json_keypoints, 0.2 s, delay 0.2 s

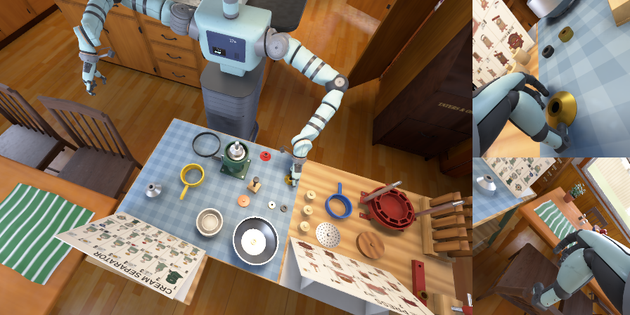R 502 -442 279, 0 0 -100, 100 0 0, 38, tips 13 5 96, 12 74 97, 5 37 62. L 495 484 9, 0 -1 -100, -94 -34 0, 34, tips 13 -7 93, 13 -71 94, 5 -36 63. Base. Camera 966 329 970, -45 -13 -88, -33 94 3
{"right": {"points": [502.2, -441.9, 399.4, 472.9, -441.9, 279.5, 530.7, -442.0, 279.3], "thumb": [12.7, 4.8, 95.9], "index": [12.3, 73.9, 96.8], "middle": [5.4, 36.5, 62.3]}, "left": {"points": [494.9, 485.1, 128.6, 469.3, 475.2, 8.6, 520.2, 493.8, 8.5], "thumb": [13.1, -7.1, 93.1], "index": [13.0, -71.5, 93.9], "middle": [5.3, -36.3, 62.7]}, "base": [0.0, 0.0, 0.000]}

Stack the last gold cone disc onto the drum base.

{"right": {"points": [501.8, -442.6, 399.5, 472.5, -442.3, 279.6, 530.2, -442.4, 279.4], "thumb": [13.5, 5.4, 95.3], "index": [12.3, 73.7, 96.1], "middle": [5.4, 36.5, 62.4]}, "left": {"points": [494.9, 485.1, 118.1, 469.4, 475.3, -1.8, 520.4, 494.0, -1.9], "thumb": [13.0, -7.0, 93.0], "index": [13.1, -72.0, 93.8], "middle": [5.3, -36.3, 62.8]}}
